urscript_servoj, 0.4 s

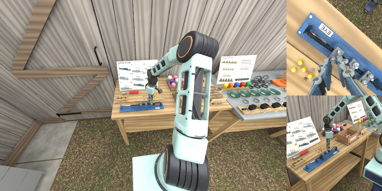R joints 19 44 25 100 -27 41 -34, 540 -3 82, 1 0 -100, -81 59 -1, 15. Torso joints 439. Base. Camera 0 126 726, 68 -8 -73, -12 -99 0
servoj([0.3381, 0.7647, 0.4425, 1.7519, -0.4643, 0.7204, -0.5887])
rq_move(228)
set_torso([0.439])
set_base([0.000, 0.000, 0.0000])

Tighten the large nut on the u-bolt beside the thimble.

servoj([0.1927, 0.7366, 0.2333, 1.7351, -0.2449, 0.6888, 0.0682])
rq_move(239)
set_base([0.000, 0.000, 0.0001])
